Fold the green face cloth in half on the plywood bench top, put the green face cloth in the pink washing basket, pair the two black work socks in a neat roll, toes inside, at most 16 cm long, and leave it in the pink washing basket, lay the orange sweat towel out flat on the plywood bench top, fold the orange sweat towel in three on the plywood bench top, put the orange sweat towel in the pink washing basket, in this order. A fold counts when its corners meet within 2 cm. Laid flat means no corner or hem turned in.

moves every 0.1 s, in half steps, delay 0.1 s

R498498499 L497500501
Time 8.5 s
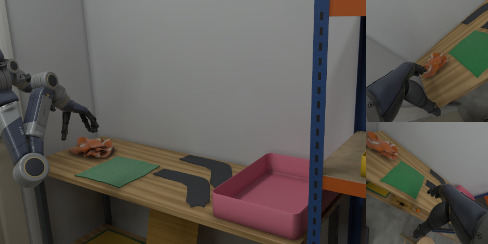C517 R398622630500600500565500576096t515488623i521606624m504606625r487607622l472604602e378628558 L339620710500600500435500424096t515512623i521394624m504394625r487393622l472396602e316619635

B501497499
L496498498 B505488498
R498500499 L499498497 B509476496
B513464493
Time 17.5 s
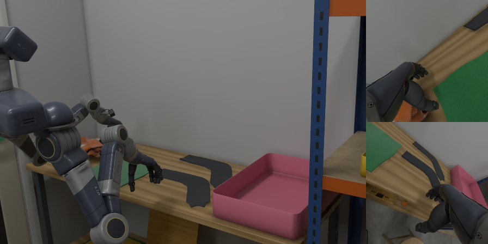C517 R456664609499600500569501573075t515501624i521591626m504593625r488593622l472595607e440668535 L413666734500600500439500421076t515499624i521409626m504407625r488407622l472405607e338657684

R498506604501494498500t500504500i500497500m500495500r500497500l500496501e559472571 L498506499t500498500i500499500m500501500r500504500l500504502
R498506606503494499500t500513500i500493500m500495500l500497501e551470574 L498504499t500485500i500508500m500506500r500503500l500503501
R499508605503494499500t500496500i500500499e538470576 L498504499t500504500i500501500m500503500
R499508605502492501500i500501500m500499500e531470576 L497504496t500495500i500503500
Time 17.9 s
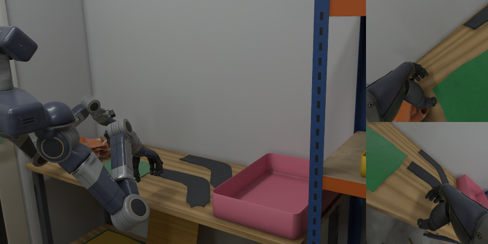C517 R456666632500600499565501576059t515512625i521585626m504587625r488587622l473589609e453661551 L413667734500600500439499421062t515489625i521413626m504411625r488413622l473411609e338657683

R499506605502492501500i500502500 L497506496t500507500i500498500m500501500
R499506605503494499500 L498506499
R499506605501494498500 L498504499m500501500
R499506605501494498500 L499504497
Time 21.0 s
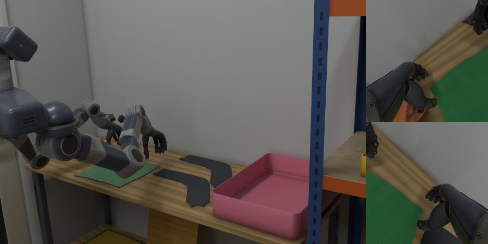C517 R457671704500600500553500585063t515508625i521586625m504586625r488587622l473588609e444643606 L412671733500600500439499421063t515492625i521414626m504414625r488413622l473411609e337659681

Re464518512
hold
Re488504505
R499498497
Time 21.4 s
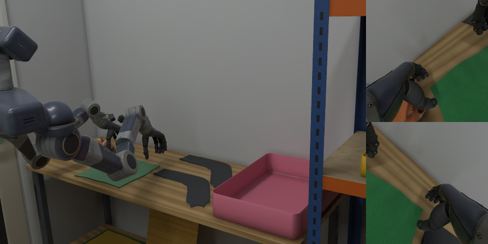C517 R457671704500600500553500585063t515508625i521586625m504586625r488587622l473588609e438647608 L412671733500600500439500421063t515492625i521414626m504414625r488413622l473411609e337659681

hold
hold
R503514499t500504500i500495500m500495500r500495500l500496500 L503516499t500496500i500504500m500505500r500505500l500504500
R504532500 L504532502
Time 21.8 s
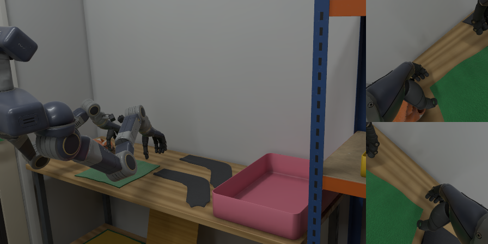C517 R457671704500600500553500585063t515508625i521586625m504586625r488587622l473588609e437647608 L413671733500600500439500421063t515492625i521414626m504414625r488414622l473412609e337659681

R504544502t500504500i500495500m500495500r500495500l500496500 L504544502m500505500r500505500l500504500
R504544502t500504500i500495500m500495500r500495500l500497500 L505544503503500499500t500497500i500504500m500505500r500505500l500504500
R503538499t500504500i500495500m500495500r500495500l500496500 L504538500t500496500i500504500m500505500r500505500l500504500
R501532498503500499500i500495500m500495500r500495500 L501530498i500505500m500505500r500505500l500504500
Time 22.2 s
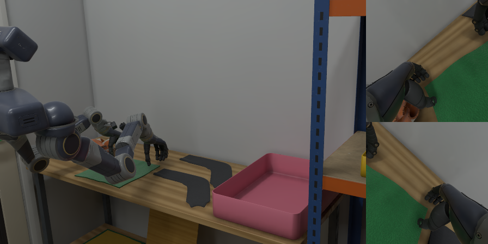C517 R458681705500600499553501585051t515513625i521579625m504579625r488580622l473583610e436649607 L414681734500600500439500421053t515488625i521419626m504421625r488420622l473418610e336662678

R501522498t500504500i500495500m500495500r500495500l500497500 L499522497t500496500i500505500m500505500r500505500l500503500
R501514498t500504500i500495500m500495500r500495500l500496500 L498514499t500496500i500506500m500505500r500505500l500504500
Ri500495500m500495500r500495500 L500512500t500496500i500506500m500505500r500505500
R501512498t500505500i500495500m500495500r500495500l500496500 L500512500t500495500i500506500m500505500r500505500l500504500
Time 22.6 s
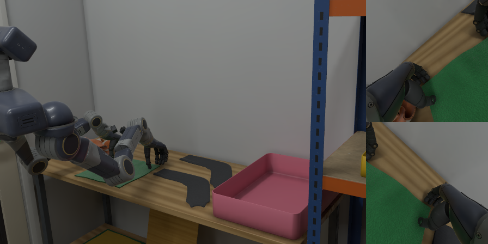C517 R458684705500600501553499585043t515515625i521573625m504573625r488574622l473578609e435651606 L414684734500600501439501421044t515485625i521426626m504427625r488426622l473422609e336664676

Rt500505500i500495500m500495500r500495500l500496500 Li500506500m500505500r500505500l500504500
Rt500506500i500495500m500495500r500495500 Lt500494500i500506500m500505500r500505500
Ri500495500m500495500r500495500l500496500 Li500506500m500505500r500505500l500504500
Rt500502500i500494500m500495500r500495500l500496500 Lt500493500i500507500m500505500r500505500l500504500
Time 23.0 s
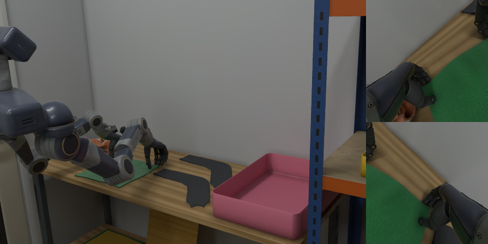C517 R457684705500600501553500585036t515516625i521567626m504567625r488568622l473574609e435651607 L414684734500600500439500421037t515485625i521433626m504433625r488433622l473427609e336664677

Ri500494500m500495500r500495500l500496500 Lt500498500i500507500m500505500r500505500l500504500
Ri500494500m500495500r500495500l500495500 Li500507500m500505500r500505500l500505500
Ri500494500m500495500r500495500l500495500 Li500507500m500505500r500505500l500505500
Ri500494500m500494500r500495500l500495500 Li500507500m500505500r500505500l500505500
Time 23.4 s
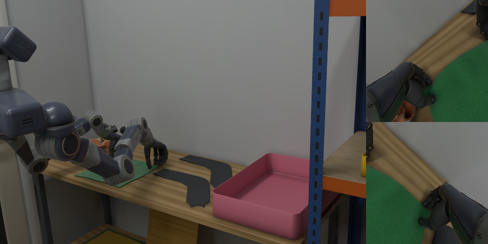C517 R458684705500600501552500585030t515515625i521560626m504561626r488562622l473568610e435650607 L414684734500600500439500421030t515485625i521441626m504439626r488439622l472432610e336663677

Ri500494500m500494500r500495500l500494500 Li500507500m500506500r500505500l500506500
Ri500494500m500494500r500494500l500494500 Li500508499m500506500r500505500l500506500
Ri500493499m500494499r500494500l500494500 Li500508498m500506500r500505500l500506500
Ri500493499m500494500r500494500l500494500 Lm500506499r500505500l500506500
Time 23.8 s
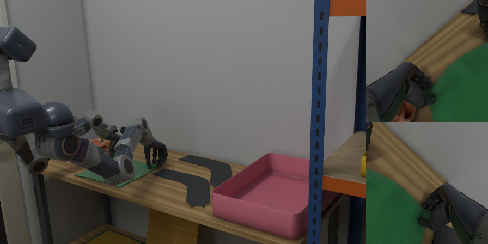C517 R458684705500600501553500585024t515515625i521553626m504554626r488555622l472561610e435650607 L414684734500600500439500421023t515485625i521449626m504446626r488445622l472439610e336663677

Rm500495500r500494500l500494500 Lm500506499r500505500l500506500
Ri500497499m500495500r500494500l500494500 Lt500492500i500501500m500501500r500506500l500507500
Rt501522497i499493498m500497498l500492500 Lt501477496i499507497m500503498l500507500
Rt503537491i498487494m500493496 Lt503463490i498514493m500507496
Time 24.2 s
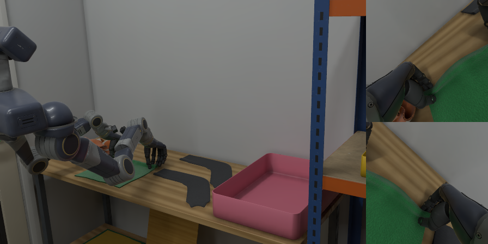C517 R458684705500600501553500585016t515515625i521546624m504548626r488548622l472554610e435651607 L414684734500600500439500421017t515484625i521454624m504451625r488451622l472447610e336664677

Rt505547483i498482490m501491494 Lt505455483i497517490m501511494
Rm501491496 Lt504463485i498516491
Rt504536484 Lt504464485m502508497
Rt504537484
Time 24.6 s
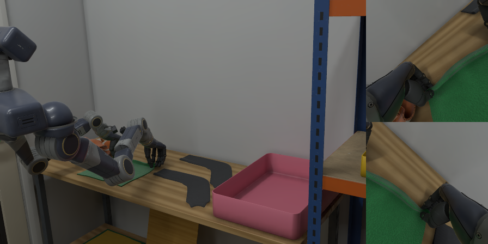C517 R458684705500600501552500585000t516529623i521545624m504543623r488546622l472549610e435651606 L414684734500600500439500421001t516471623i521455624m503455623r488453622l472451610e336664677

Lt504464484
L500508500t504463484
Le513510484
Le523514474
Le526514473
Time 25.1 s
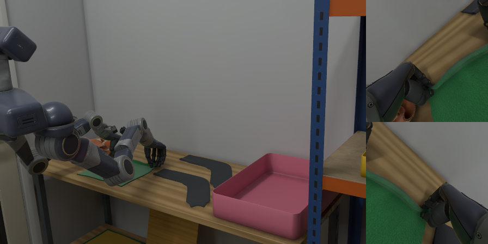C517 R458684705500600501552499585000t516530623i521546624m505544624r488546622l472549610e435651606 L414684734500600501439501421000t516470623i521454624m503456624r488453622l472451610e337664675

Le525514475
R498492492501500498500 L497490494503500499500e521514475
R494466485505500496500 L491466488505500496500e510510482
R485436473511500492500 L483436477511500492500
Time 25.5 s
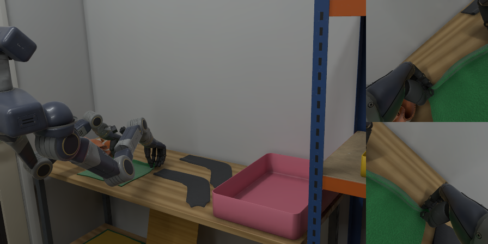C517 R457684705500600501552499585000t516530624i521547624m505544624r488546622l472549610e435651606 L414683734500600501439501421000t516470624i521454624m503455624r488453622l472451610e342667670

R474414460516500491500 L473414462515500490500
R464416446521500487500 L464414446519500486500
R455428432526500482500 L454430434524500481500
R448454424528500481500 L449456426528500479500
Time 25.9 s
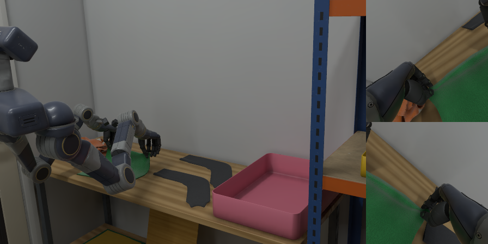C517 R453668698508599513552485584000t516531624i521547625m505544624r488546622l472549610e435658599 L409668727509599512439515422000t516469624i521454624m503455624r488453622l472451610e340670666

R447480418530500482500 L448480421528500479500m502508495
R450508425528500483500 L450506425527500480500
R454528434525500484500t504535484 L457528433524500481500
R460542439524500486500 L461544442520500484500
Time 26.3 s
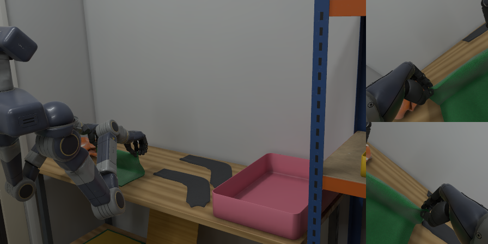C517 R442662682521592534548460578000t516532623i521548625m505545624r488546622l472549610e427672581 L398662712524592532444540427000t516469623i521453625m505455625r488453622l472451610e329680641

R464558446521500487500 L464558448519500486500
R469568453520500488500 L469566453519500486500
R475564463516500491500 L475564463516500488500
R481552476511500492500 L481552476511500492500
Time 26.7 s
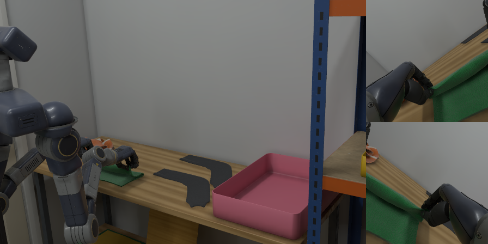C517 R435674671530582548543443570000t516532623i521548625m505545625r488546622l472549610e408681557 L391673701534582545449557435000t516468623i521453625m506454625r488453622l472451610e318675603

R491530488 L491530488
R497512496 L497512496501500498500
hold
hold
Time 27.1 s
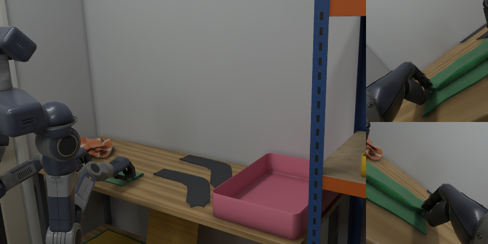C517 R432681668533579552541438567000t516533623i521549625m505545625r488546622l472549610e400680549 L388681698537579549452562438000t516468623i521452625m506454625r488453622l472451610e313671595

hold
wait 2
R497498501 L500500500
hold
hold
